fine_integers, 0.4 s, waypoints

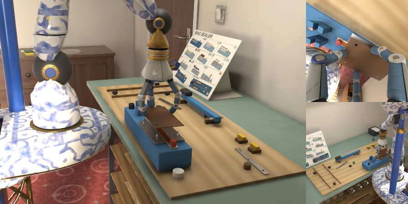R 344 -108 133, -1 1 -100, -1 -100 0, 74, tips 0 -38 146, 43 21 146, -44 23 147. Base. Camera 16 -990 470, 32 89 -32, 94 -33 2
34364,-10841,13295,-31365,129,157,7394,0,-3759,14582,4279,2144,14637,-4376,2305,14663,0,0,0

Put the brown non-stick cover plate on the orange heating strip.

34364,-10872,12764,-31419,103,70,5928,0,-3001,14395,2725,1548,14369,-2837,1627,14455,0,3,0
